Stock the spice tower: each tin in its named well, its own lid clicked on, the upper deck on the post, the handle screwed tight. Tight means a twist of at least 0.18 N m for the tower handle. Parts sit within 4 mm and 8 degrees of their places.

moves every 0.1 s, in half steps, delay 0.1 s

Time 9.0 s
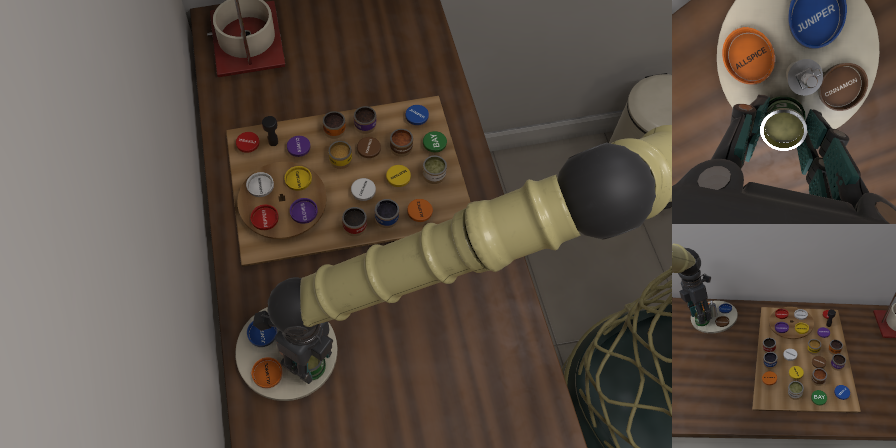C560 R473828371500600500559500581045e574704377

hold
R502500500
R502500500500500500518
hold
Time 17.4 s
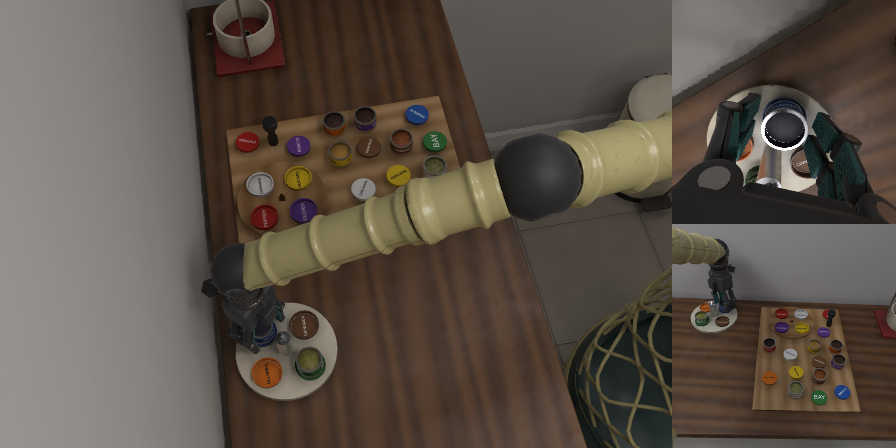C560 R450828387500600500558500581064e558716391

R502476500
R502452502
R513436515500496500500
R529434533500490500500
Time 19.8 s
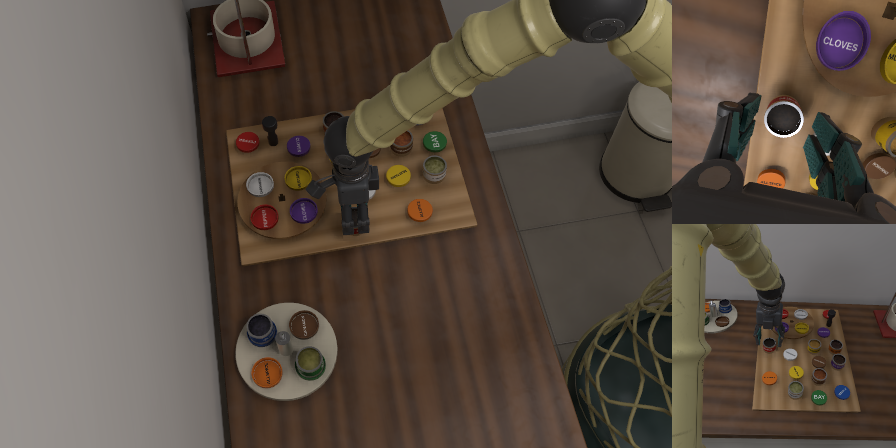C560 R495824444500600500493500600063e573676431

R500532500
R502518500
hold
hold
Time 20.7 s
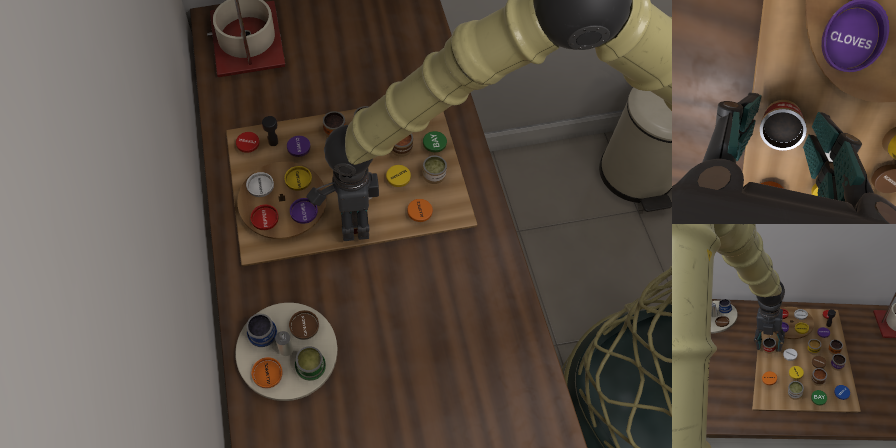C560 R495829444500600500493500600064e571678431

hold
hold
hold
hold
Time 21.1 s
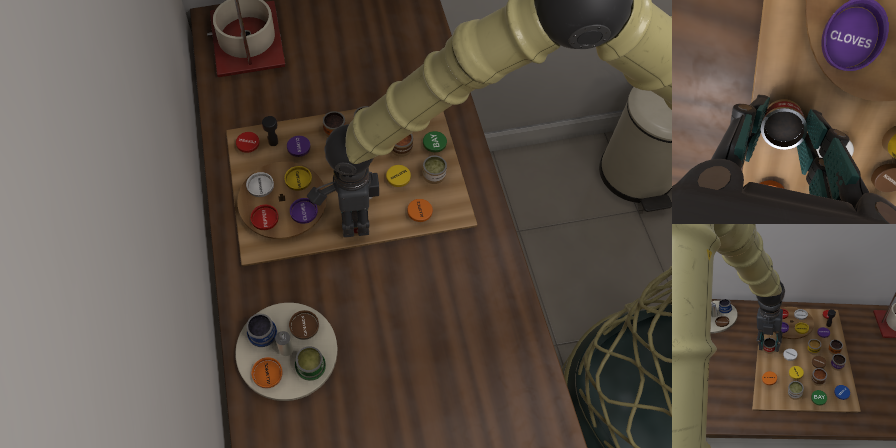C560 R495828444500600500493500600045e571678431

R496492500
R492474500
R476458501
R450452504500496500500
R426460505
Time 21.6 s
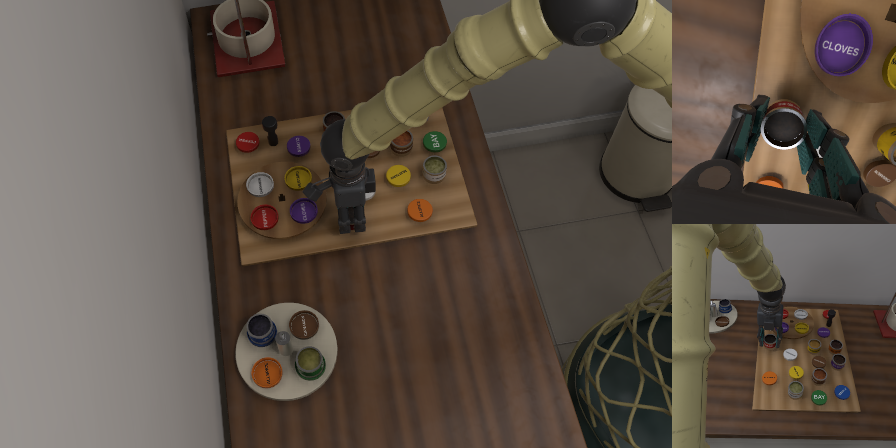C560 R491822444500600500492500600045e572677432

R410478508500496500500
R403490510500494500500
R403494510500494502500
R404496508500494502500
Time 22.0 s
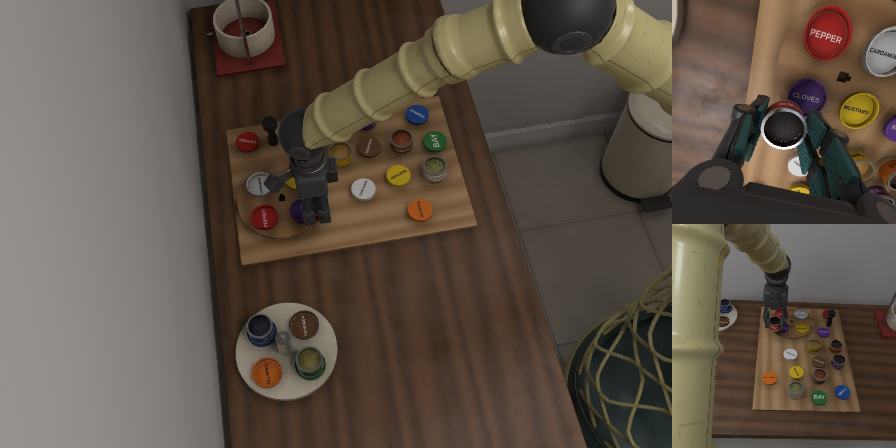C560 R474818446501600500489500599045e566684433

R406500506500494502500
R418506504
R440510505500498502500
R466508502
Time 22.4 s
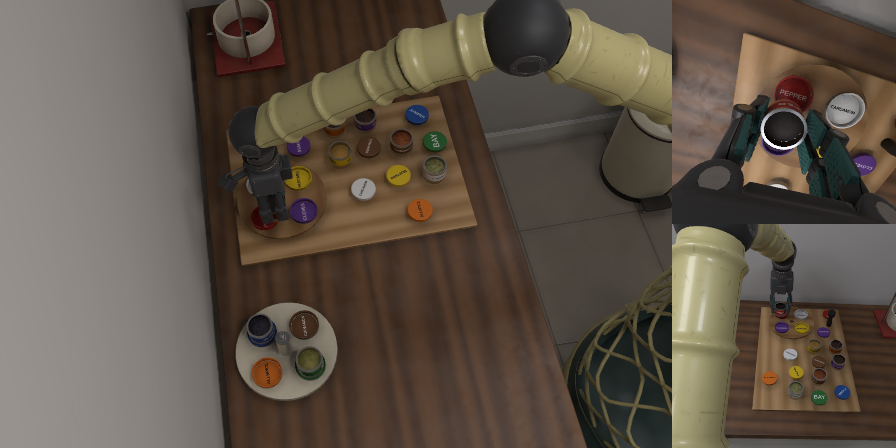C560 R452818448501600500485500599045e554699436

R488502499
hold
hold
hold
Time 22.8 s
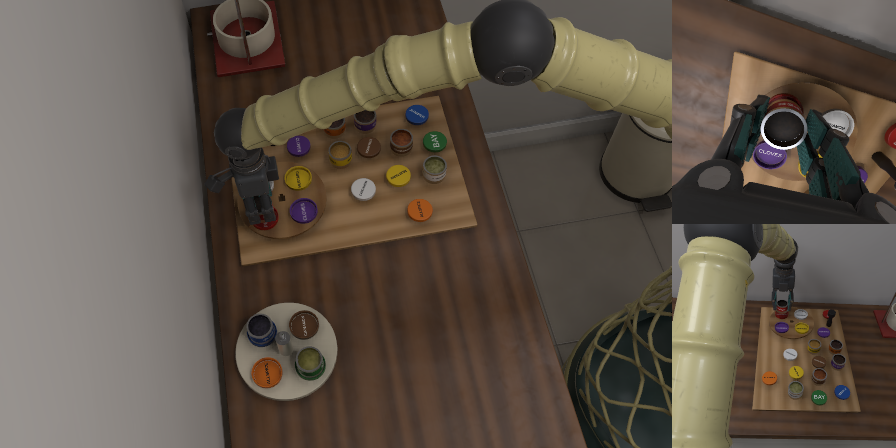C560 R449819448500600500485500599045e553701437

R502512500
R504520502
R504516500
R502508500
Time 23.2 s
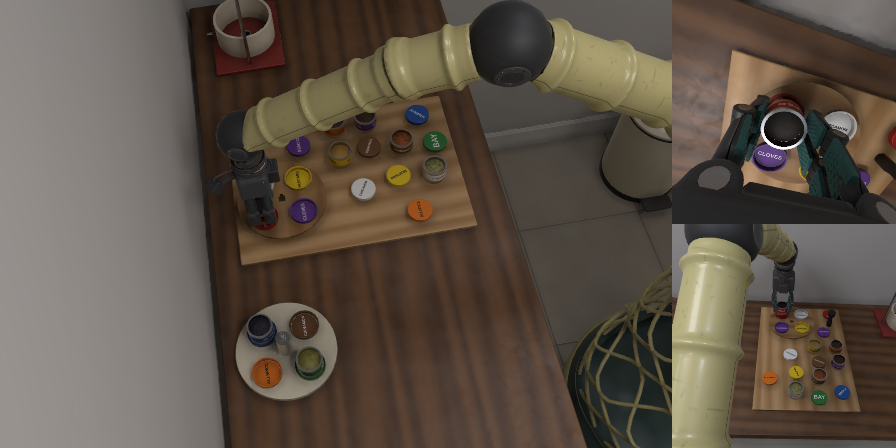C560 R449822448500600500485500599045e552702437

R502510498e496506494
R502516498e496510494
R500512500e496508498
Re500502500
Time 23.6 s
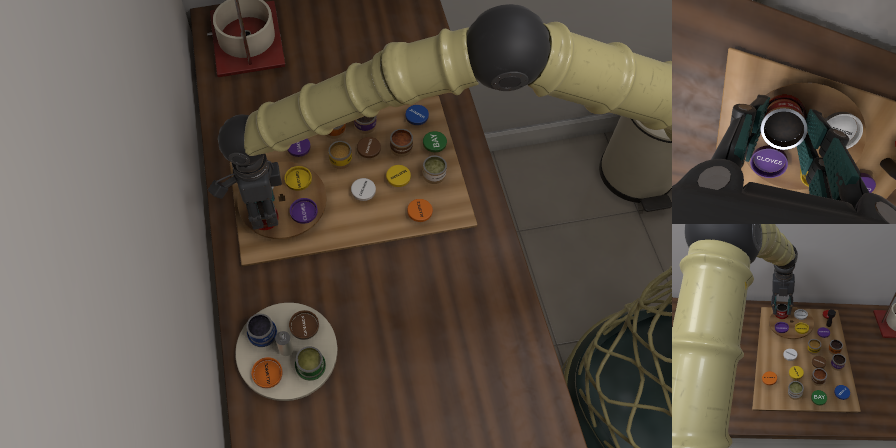C560 R449825448501600500485500599045e551704436

hold
hold
R502500498500498500518
hold
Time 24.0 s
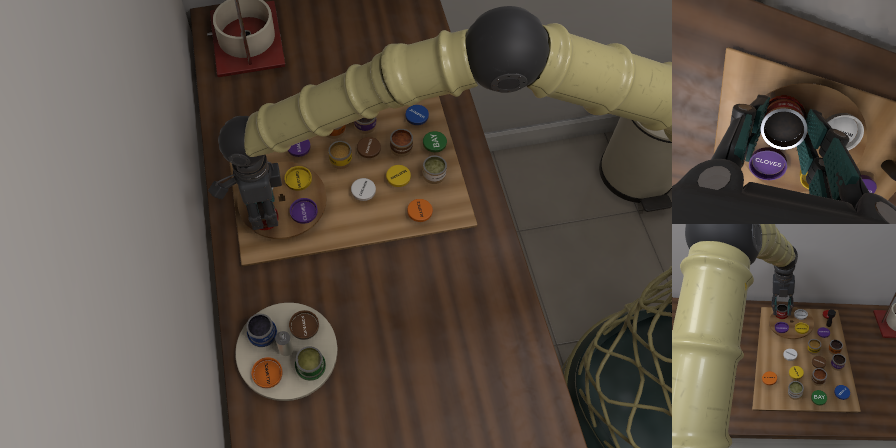C560 R449825448500600500485500599045e551704436

hold
hold
R500496500
R500480500
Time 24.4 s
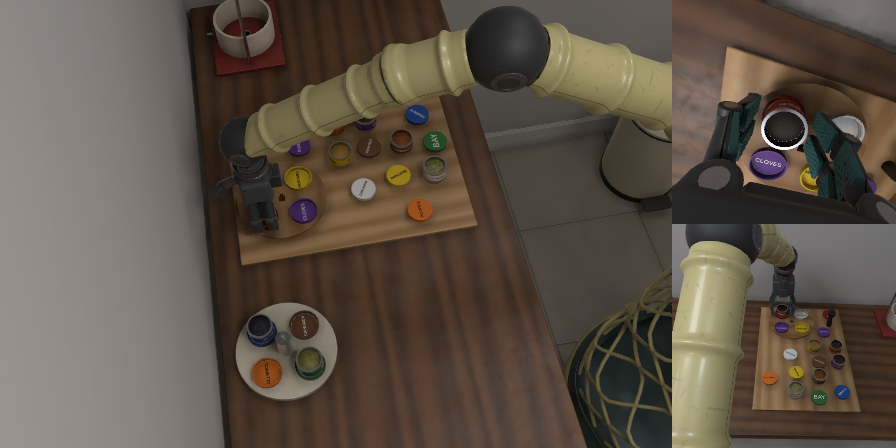C560 R449825448500600500484500599064e551704436

R502460502
R515446513
R533446528
R552464546
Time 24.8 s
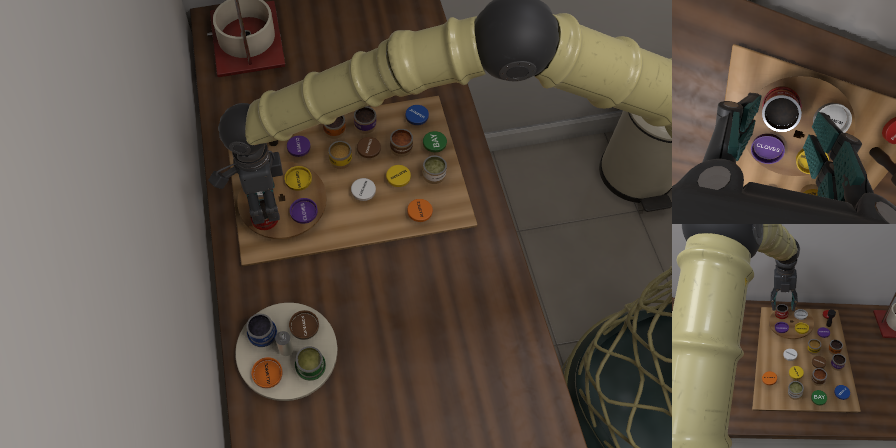C560 R453815452500600500484500599064e556696438

R565486561
R573502567
R573510567
R575514567
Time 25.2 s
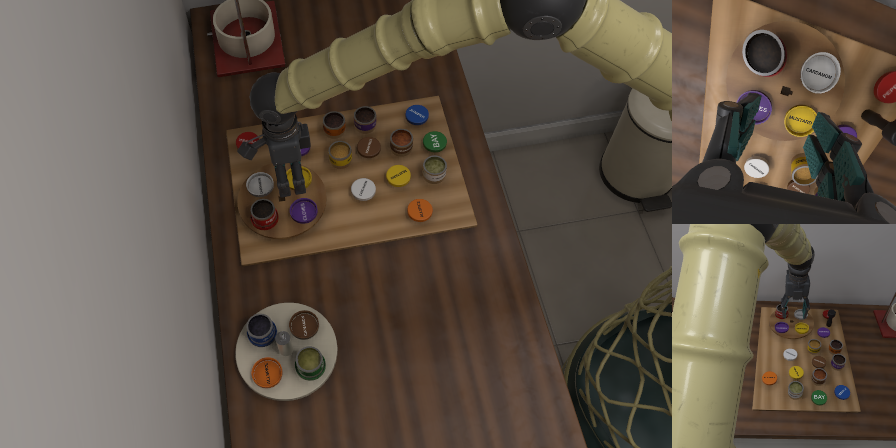C560 R467815466500600500484500599064e563686447

R573516569e526470535
R571518565
R567518561
R554518549
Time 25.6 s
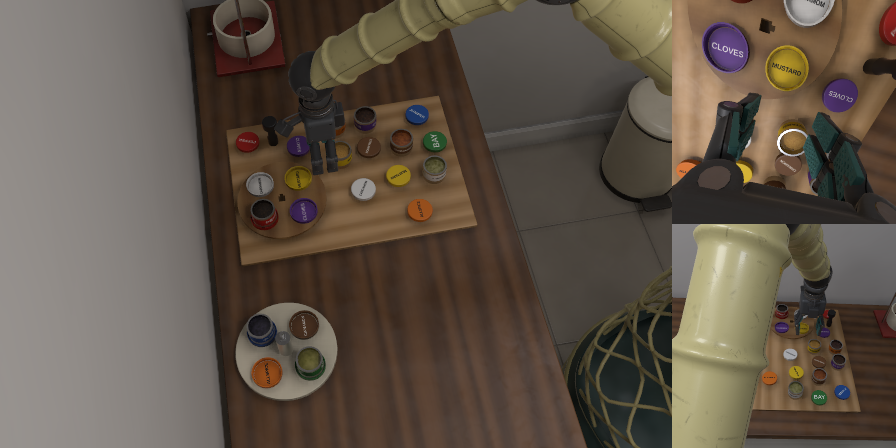C560 R483819480500600500484500599064e569680456

R537516534
R517510515
hold
hold
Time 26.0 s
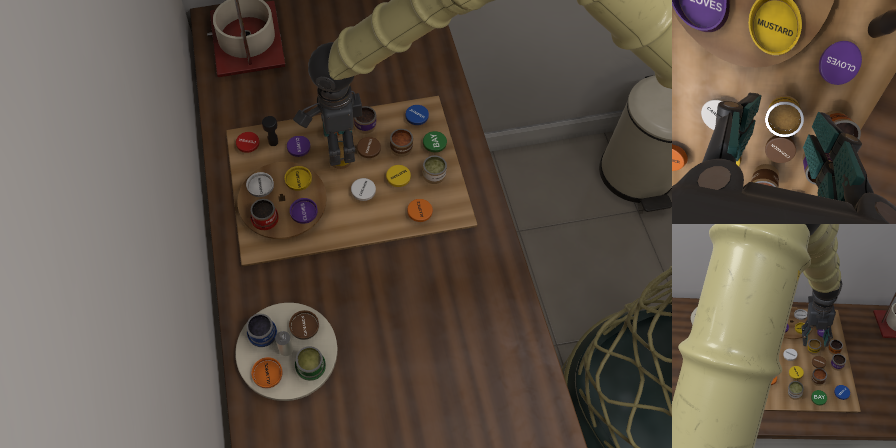C560 R488821485500600500484500599064e570679459

hold
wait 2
R500496498
hold
hold
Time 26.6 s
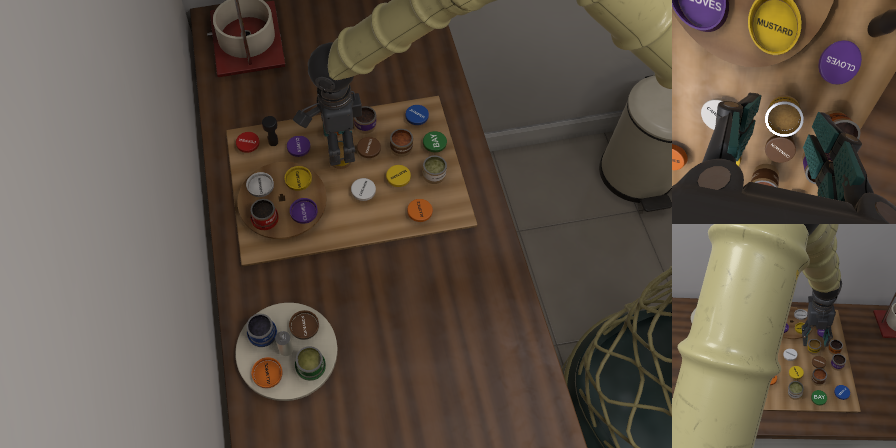C560 R488821485500600500484500599064e570679459

hold
R502514502
R502530502
R502536502
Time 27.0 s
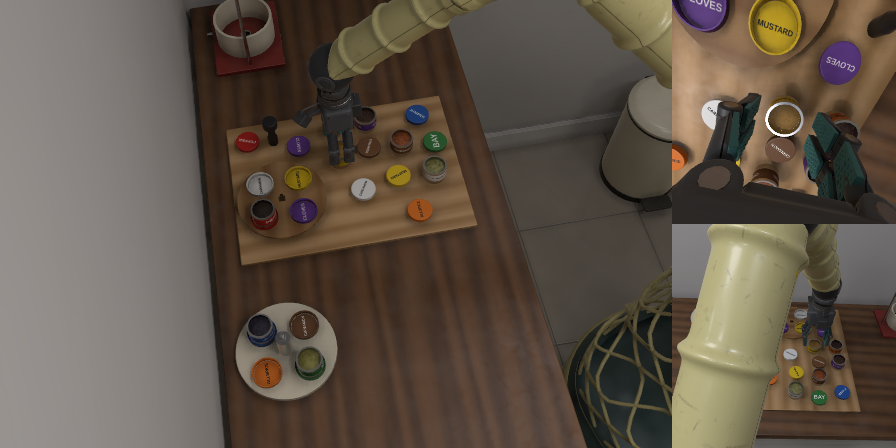C560 R488823485500600500484500599064e568680460

R500532500
R502518498
hold
hold
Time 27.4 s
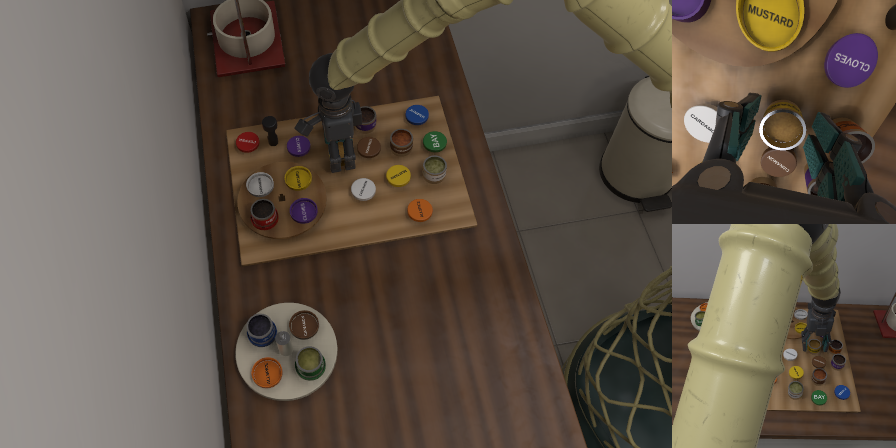C560 R488829485500600500484500599064e566683460

hold
R500500500500500500468
hold
hold
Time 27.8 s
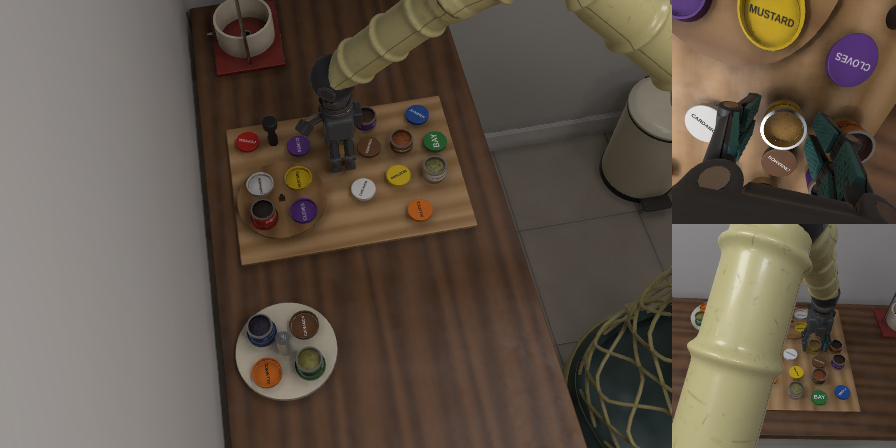C560 R488829485500600500484500599057e566683460

hold
R500496498
R492482494
R481464485
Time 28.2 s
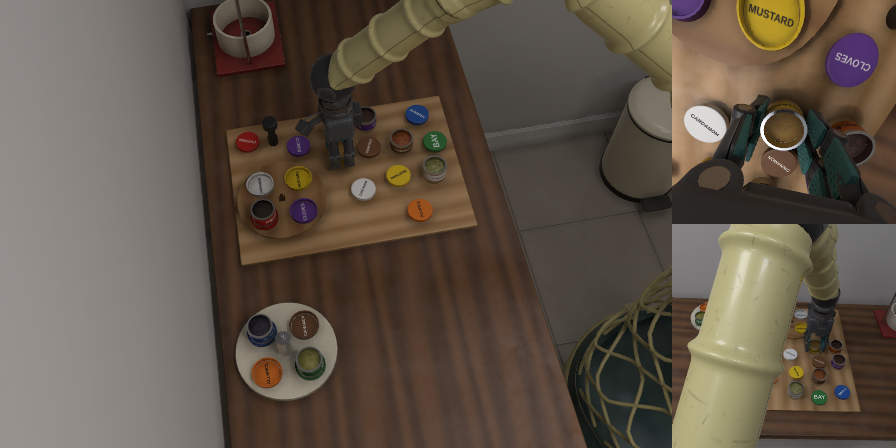C560 R488829485500600500484500599045e566683460

R459452472
R440452459
R426460453
R426474453
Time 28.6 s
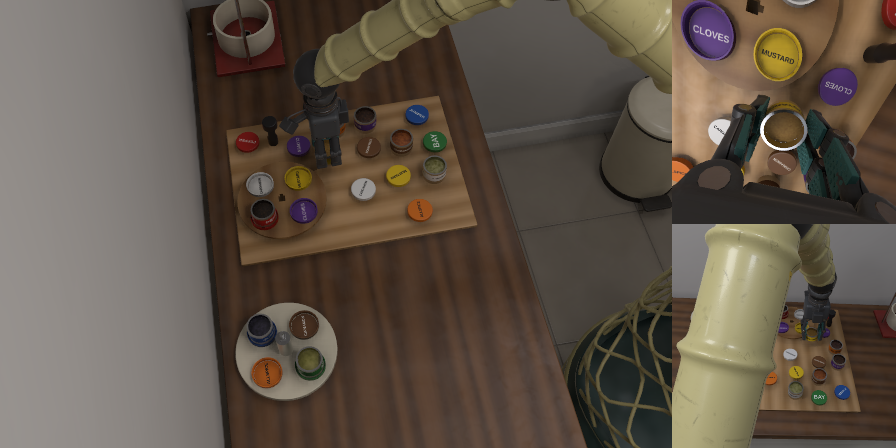C560 R479820479500600500484500599045e566682456

R442496463
R463514476
R484514489
R496504496
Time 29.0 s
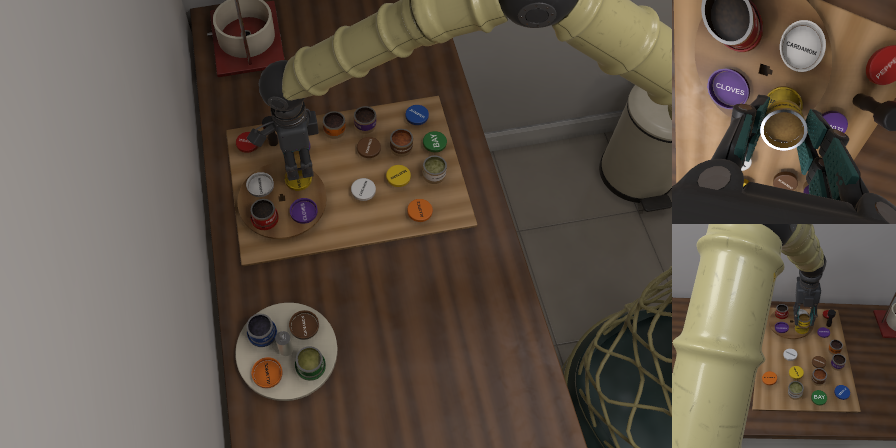C560 R466819471501600500484500599045e560689450

hold
hold
hold
hold
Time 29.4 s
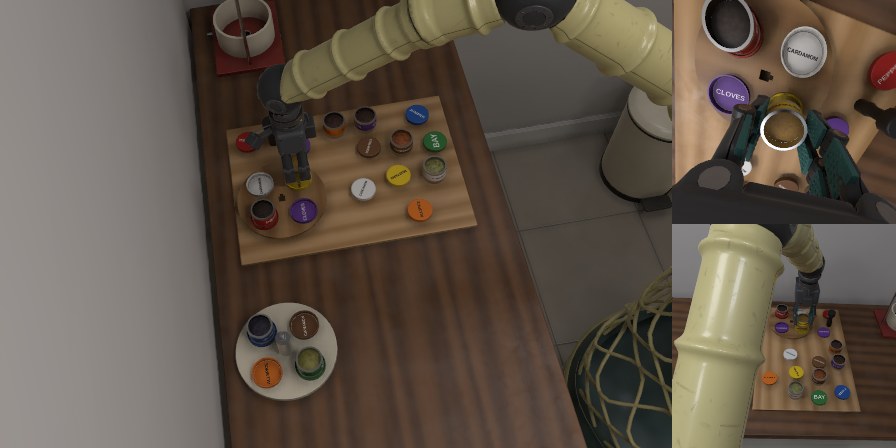C560 R466819471500600500484500599045e560689450

R502512500
R502526500
R500532500
R500526500
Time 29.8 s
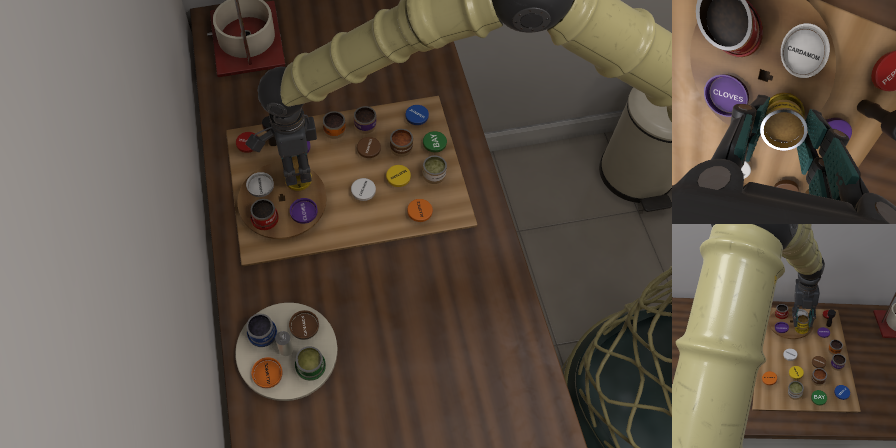C560 R466822471500600500484500599045e559692451

R502514500
hold
hold
hold
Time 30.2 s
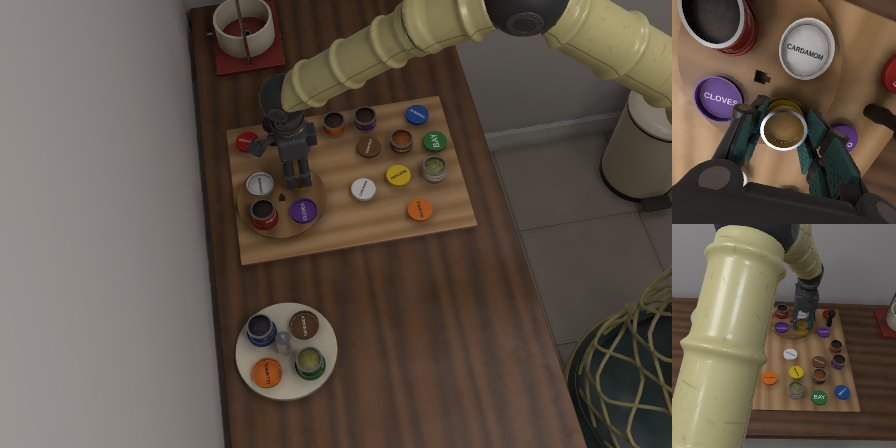C560 R466825471500600500484500599045e558692451

R500500498500500500519
hold
hold
hold
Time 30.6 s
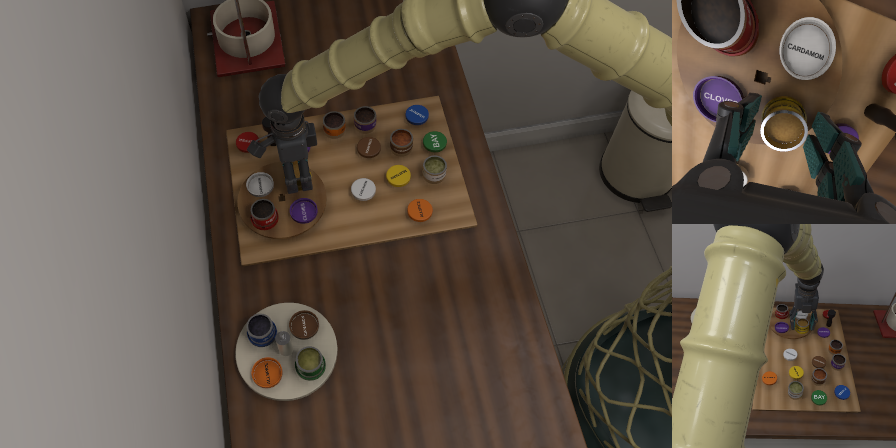C560 R466826471500600500484500599064e558693451

R502496500
R502480500
R502462502e514480493
R514448511
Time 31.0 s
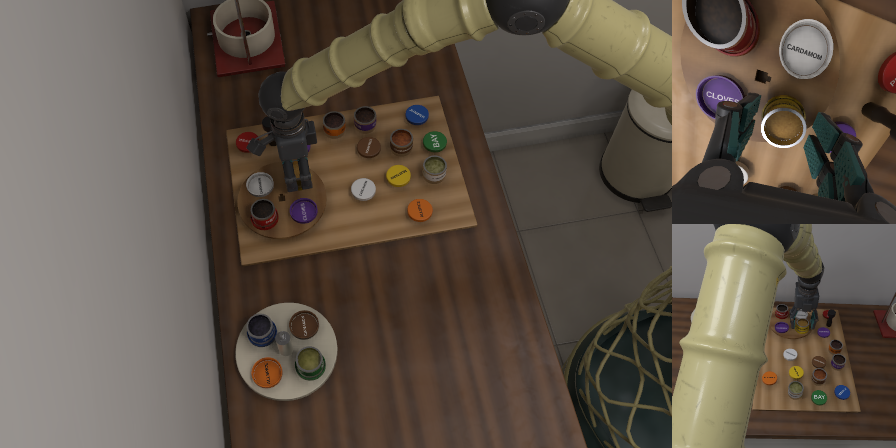C560 R466821472500600500484500599064e559690450

R529448523
R546462544
R561482563
R567500569
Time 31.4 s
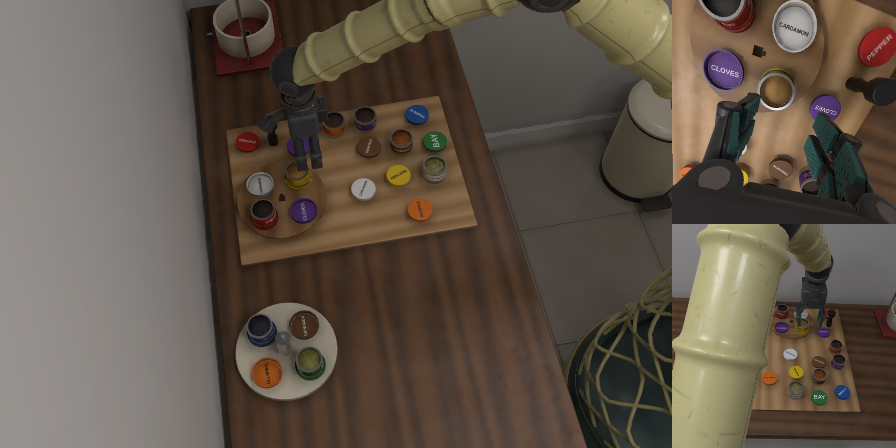C560 R475814481500600500484500599064e567682456

R569508567
R569514567
R569514567
R567516565
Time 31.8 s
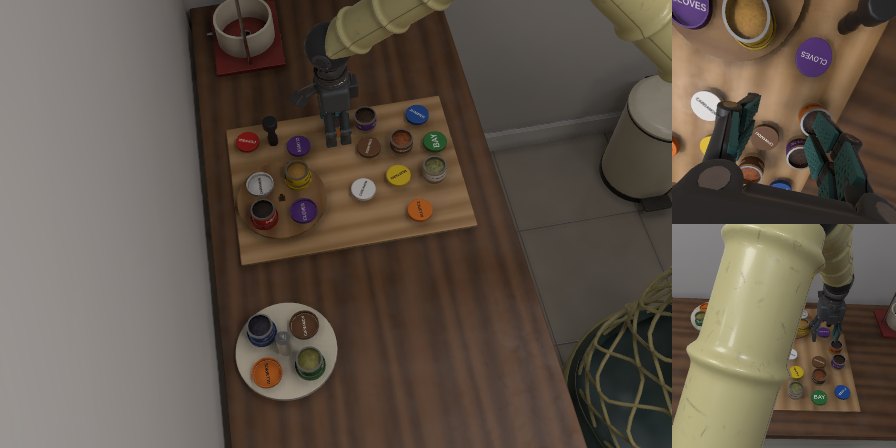C560 R488816494500600500484500599064e572678464

R563518561
R550518546
R533516532
R515508515
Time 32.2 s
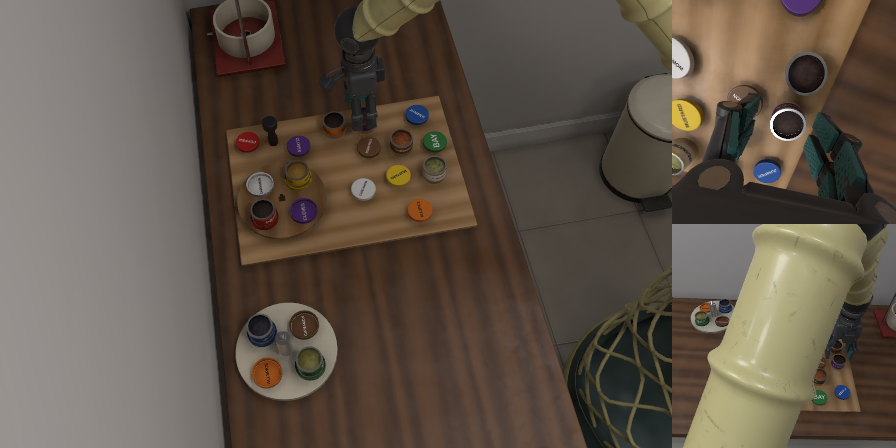C560 R501821506500600500484500599064e577675475

hold
hold
hold
R502514502
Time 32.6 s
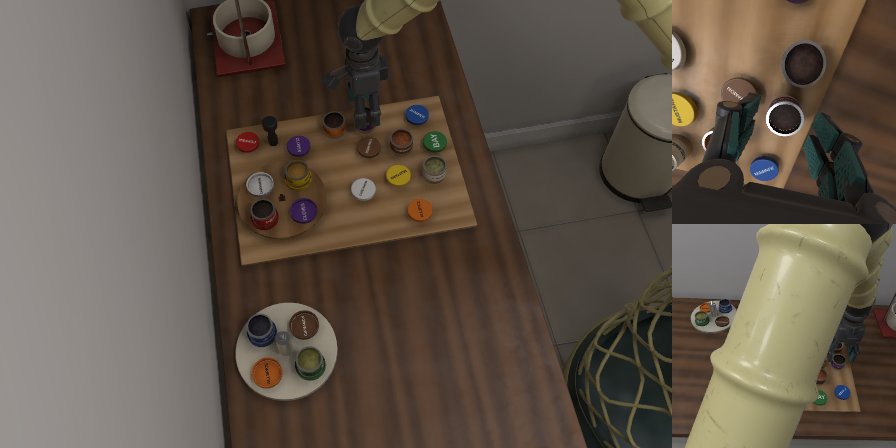C560 R501821507500600500484500599064e577675475

R502528504
R502536502
R500532500
R502518498
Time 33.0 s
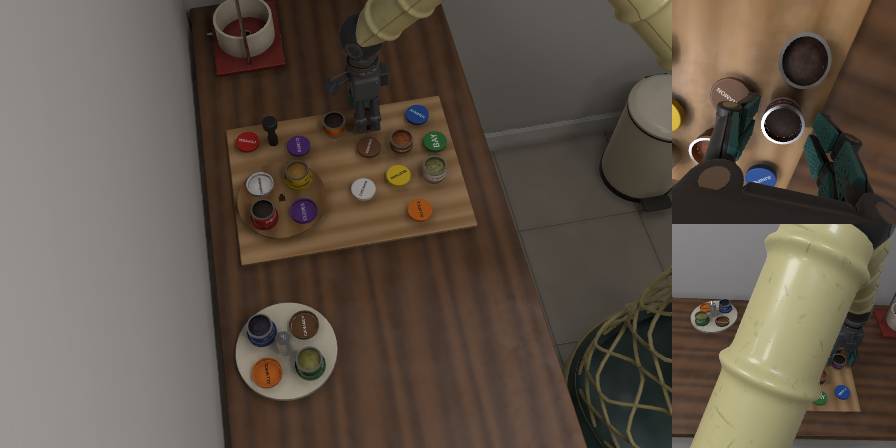C560 R502827508501600500484500599064e575678476

hold
hold
hold
R500498500500500500468
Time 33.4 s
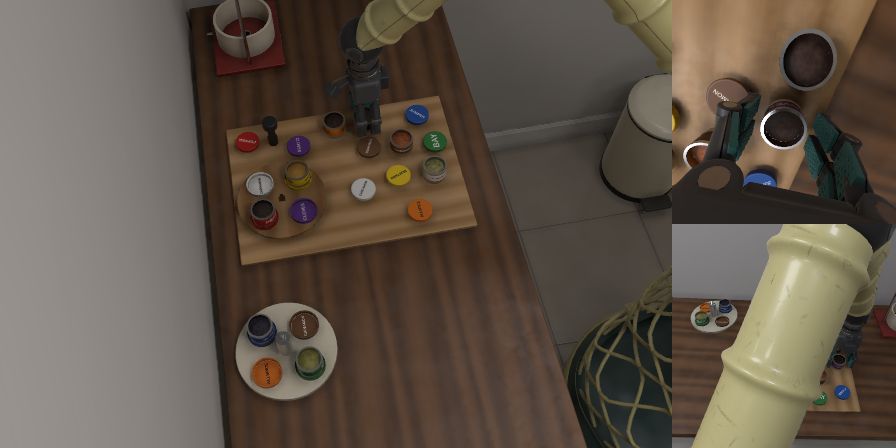C560 R502829508500600500484500599064e574679477

hold
hold
hold
R500496498
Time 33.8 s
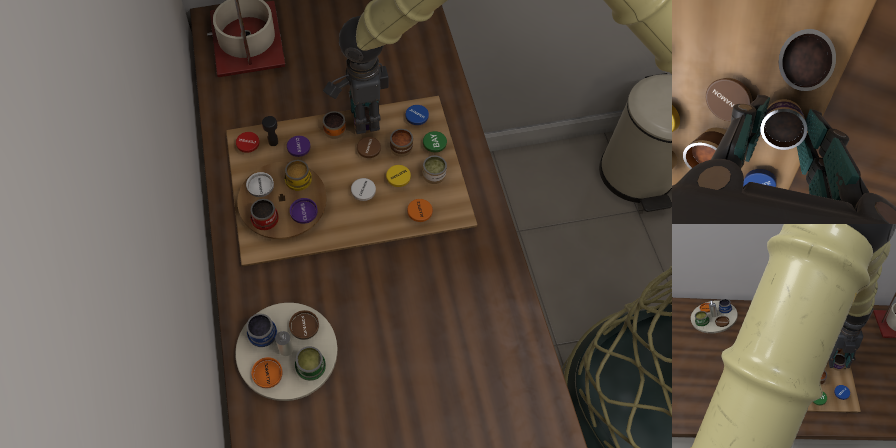C560 R502829508501600500484500599045e574679477

R500478498
R500456496e519476483
R495436484
R483428467
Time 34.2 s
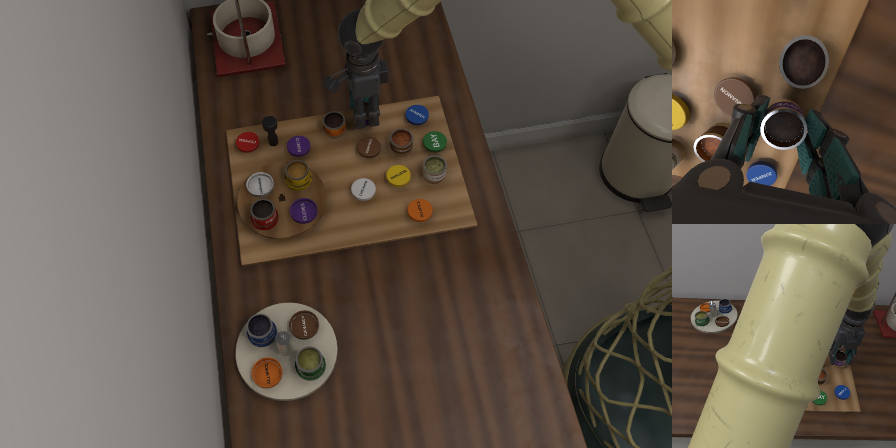C560 R501821506500600500484500599045e577675474

R467442442
R454466420
R446484409
R446492407
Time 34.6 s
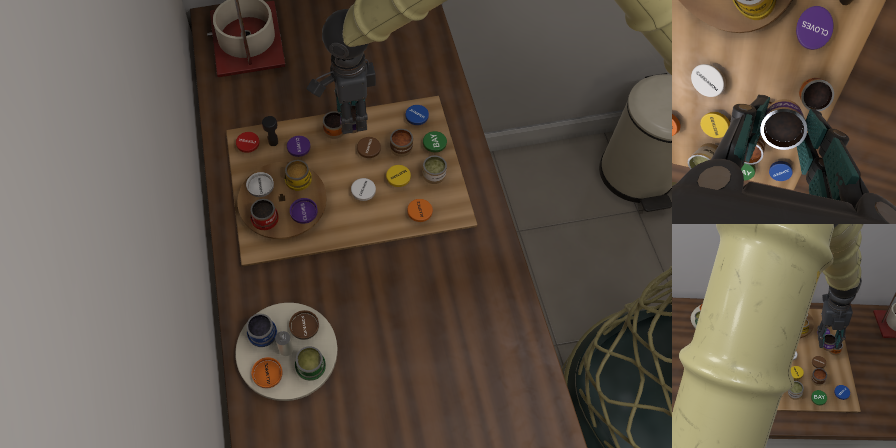C560 R492812491501600500484500599045e576673462

R448494408
R448494408
R446498407
R446502407
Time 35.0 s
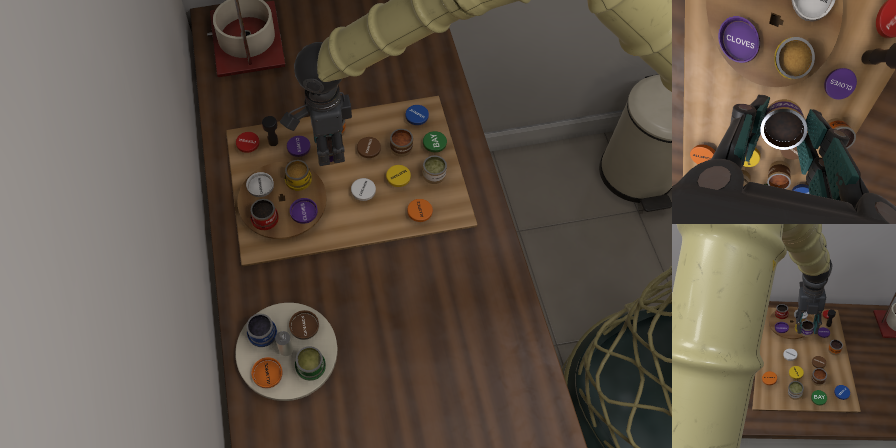C560 R480811471501600500484500599045e571677449

R448514412
R454526418
R467534438e472534459
R480534465e479528475
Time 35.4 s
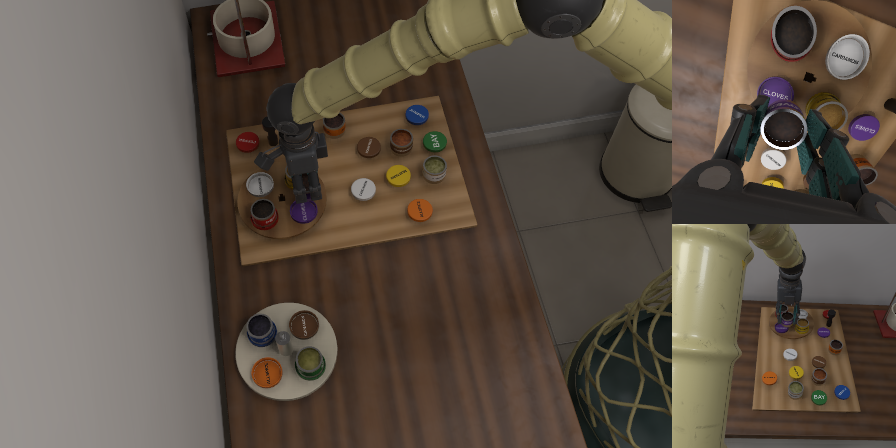C560 R470816453501600500484500599045e564685438

R493520486
R500506496
hold
hold
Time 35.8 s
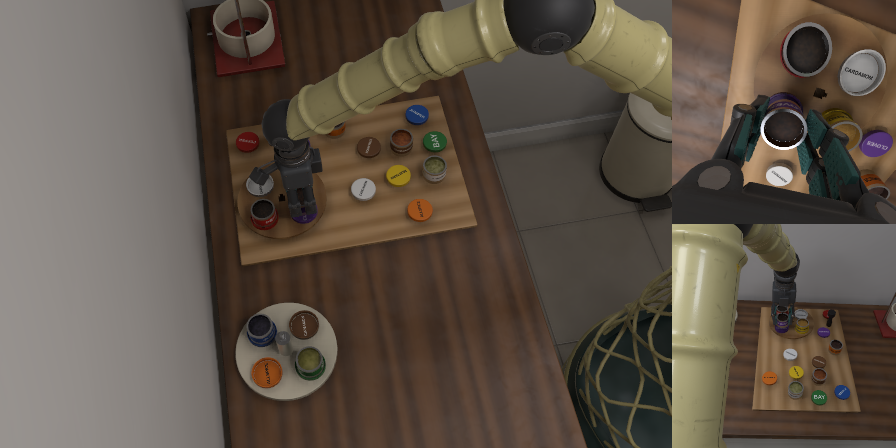C560 R469819451500600500484500599045e563687437

R500510500
R500520500
R502518500
R502508500
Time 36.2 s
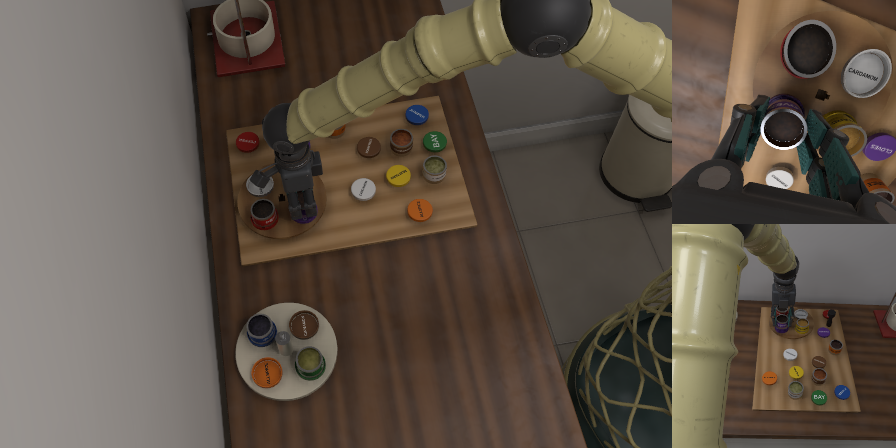C560 R469822451501600500484500599045e561688437

R502510500
R502516500
R500514500
hold
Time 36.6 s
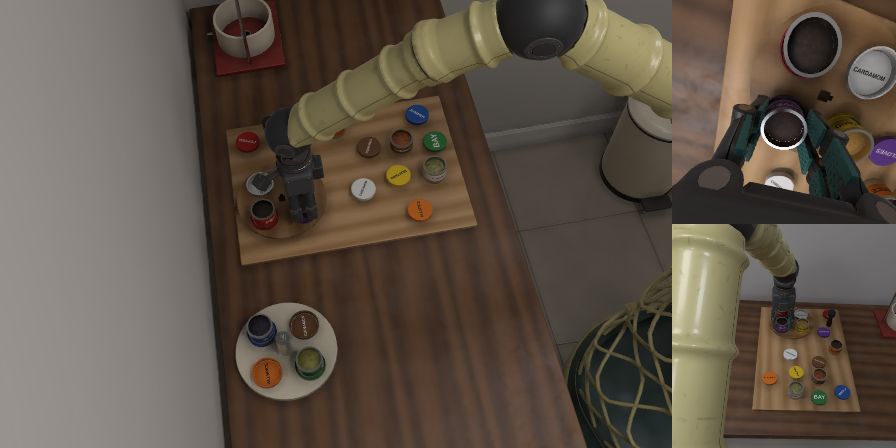C560 R469825452501600500484500599045e560690437

hold
hold
R500500498500500500519
hold
hold
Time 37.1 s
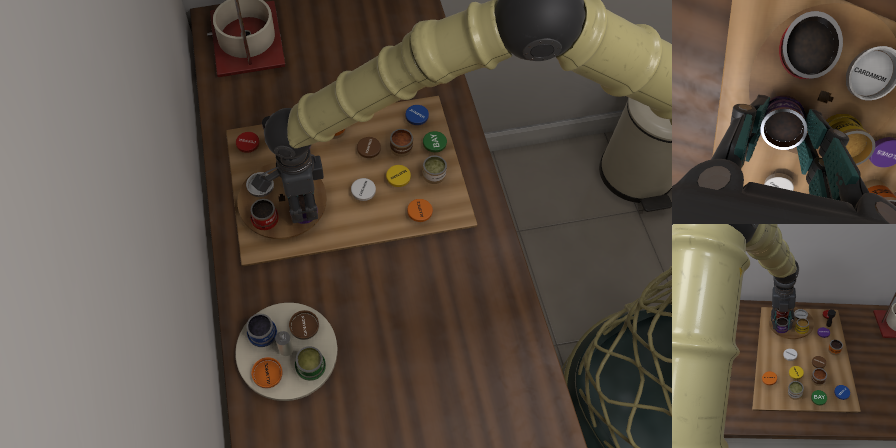C560 R469825452501600500484500599055e560690437

hold
R502486500
R502468500
R510452506
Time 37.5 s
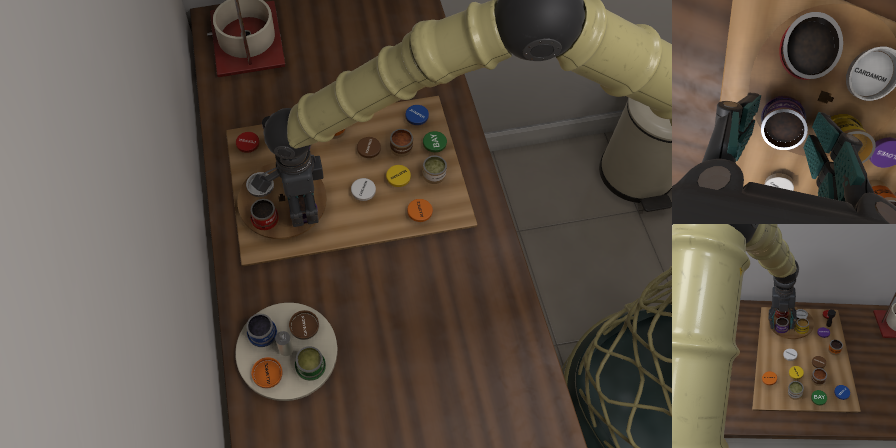C560 R469823452501600500484500599064e561688437

R525446517
R546454534
R566472551
R577492560
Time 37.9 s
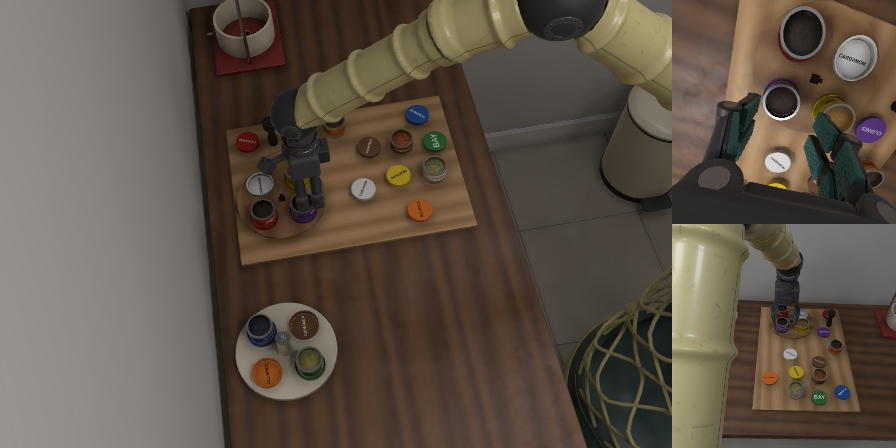C560 R476813457500600500484500599064e570678442

R581504562
R581510560
R579510562
R581510562e531474533
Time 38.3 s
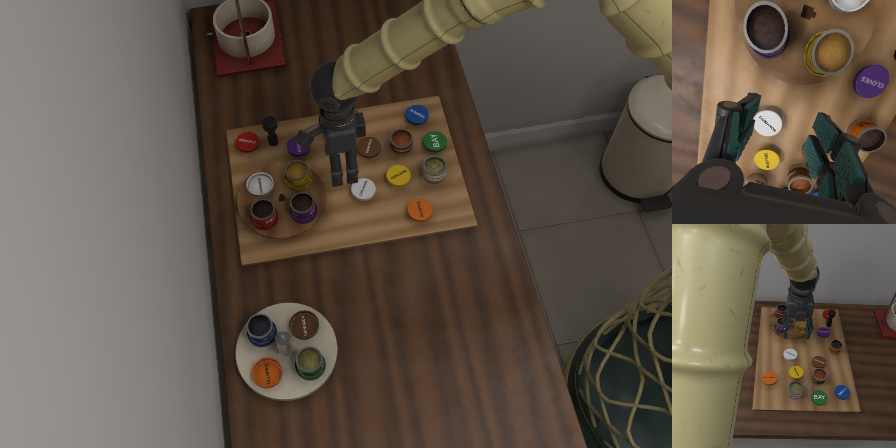C560 R494815470500600500484500599064e578671452

R581512562
R579514560
R577516558
R566516551
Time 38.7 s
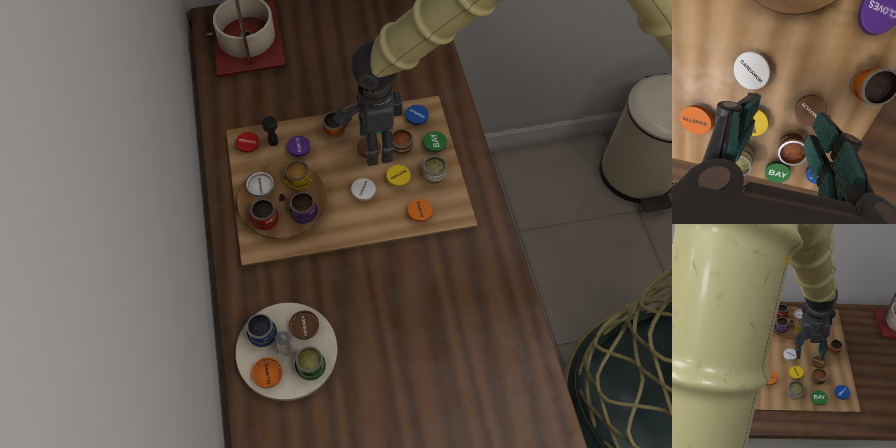C560 R511818484500600500484500599064e584666461

R548516536
R529512519
R512506509
hold
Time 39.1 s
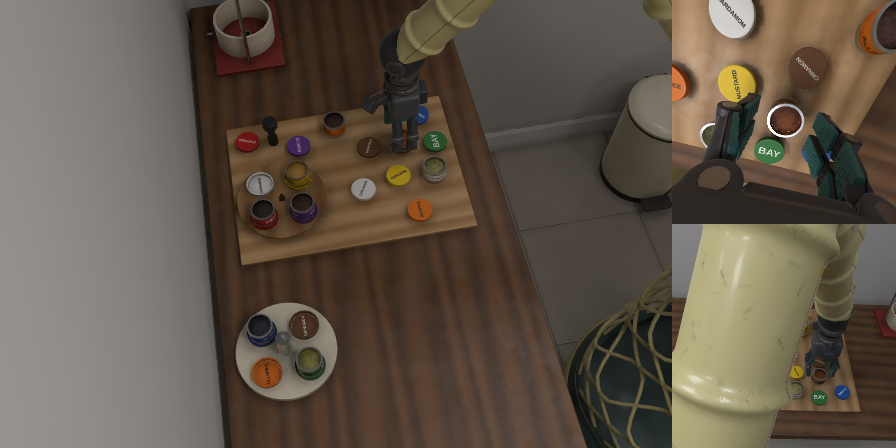C560 R520821491500600500484500599064e586665466

hold
hold
R502514500
R502528500
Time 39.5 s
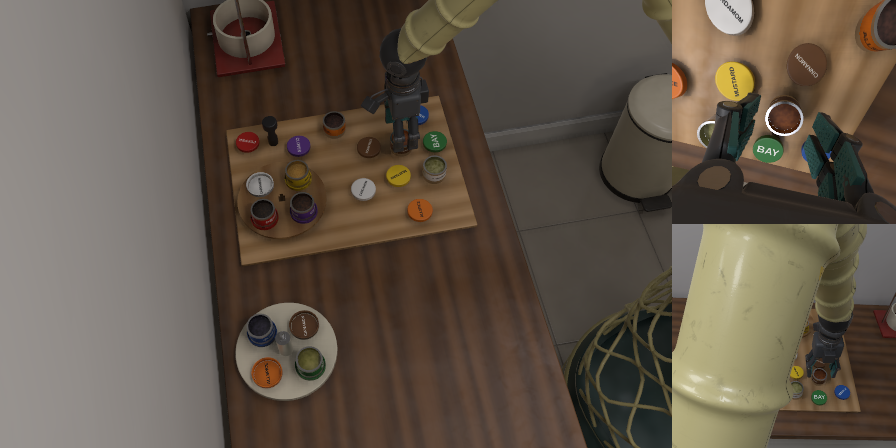C560 R520821491500600500484500599064e585666466

R502536500
R500532500
R502518500
hold
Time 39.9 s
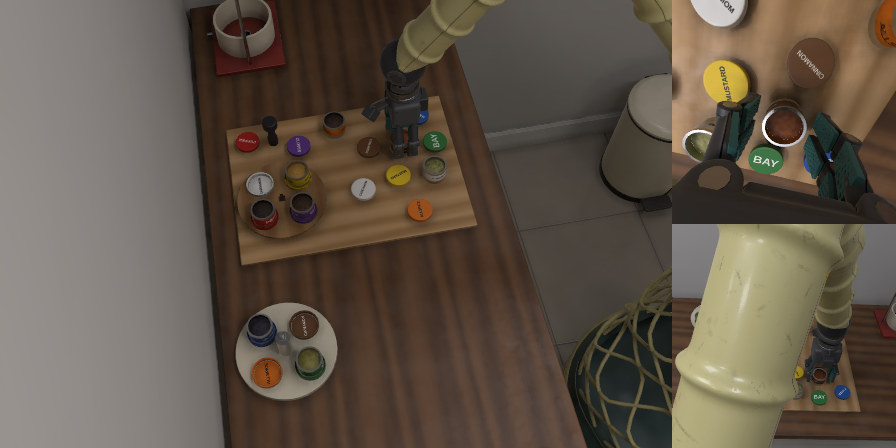C560 R520828491501600500484500599064e581670467

hold
hold
R500500500500500502468
hold
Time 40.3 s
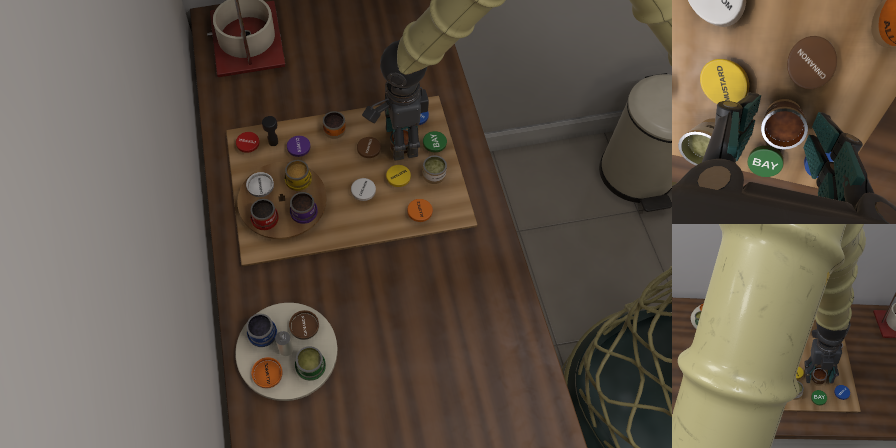C560 R520828491501600500484500599064e581670467

hold
hold
R500496498
R498478492
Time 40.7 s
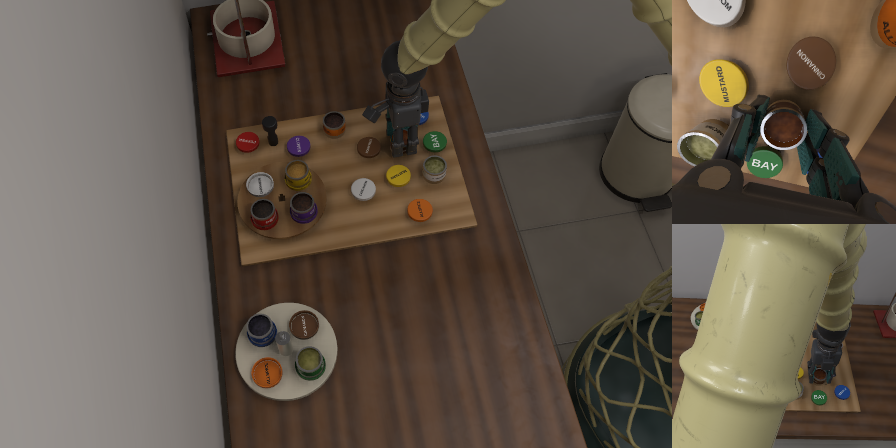C560 R520829492500600500484500599046e582669468

R493460482500498500500
R478452455500492500500
R465458428500484498500
R454476412500478498500
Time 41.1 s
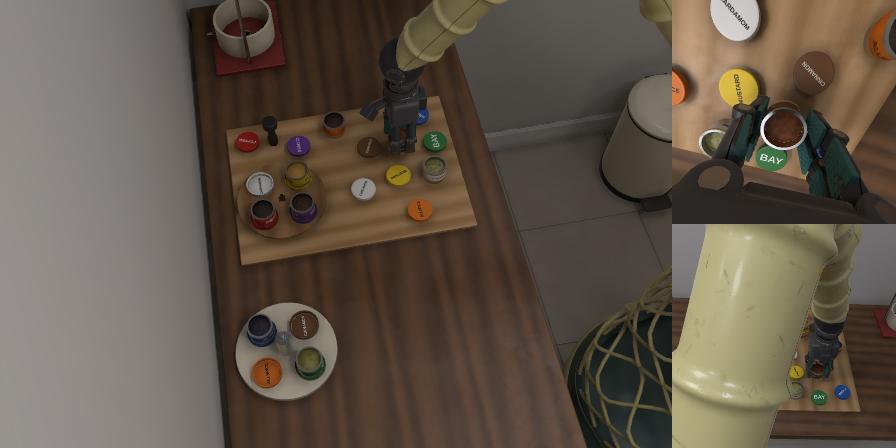C560 R517821485500600500480500598046e585666461

R452492404500478500500
R450498402500478502500
R452498402498478502500
R452498402498478500500
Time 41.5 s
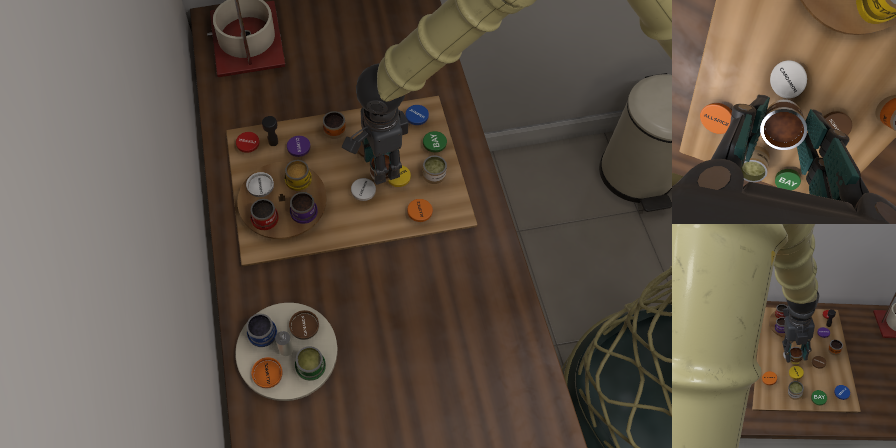C560 R506819464500600501463500593045e581668450

R452500402500478500500
R450500402500478502500e478520449
R450500402498480502500e478522453
R452498402498478500500
